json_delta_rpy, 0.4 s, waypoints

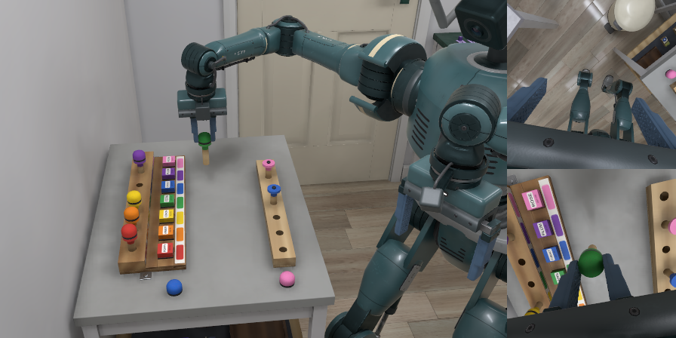R 321 -522 164, -8 -10 -99, -83 55 1, 29. L 389 150 308, 0 0 -100, 0 -100 0, 110. Base. Camera 953 425 819, -53 -64 -55, -77 64 0

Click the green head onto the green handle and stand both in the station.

{"right": {"position": {"x": 159.8, "y": -35.7, "z": -16.7}, "rotation": {"roll": 0.1, "pitch": -0.6, "yaw": 0.0}, "grip": 0.19}, "left": {"position": {"x": 0.0, "y": 0.1, "z": 0.0}}, "base": {"forward": 0.1, "left": -0.1, "turn_left": 0.0}}
